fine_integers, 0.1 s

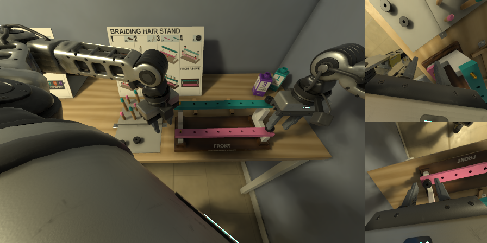R 487 -43 135, 0 0 -100, -61 79 0, 42. L 278 261 114, 0 0 -100, 98 -18 0, 42. Base. Head 37 53. Camera 100 45 490, 49 36 -79, 60 -80 0
48666,-4264,13540,10077,-29739,5,4190,27841,26124,11377,24091,20108,34,4174,0,0,0,6451,9183

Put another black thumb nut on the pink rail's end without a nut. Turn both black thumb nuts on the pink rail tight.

49853,-3438,12415,10732,-29598,-26,4190,25571,30909,10824,23464,20917,51,4174,3,5,0,6450,9182
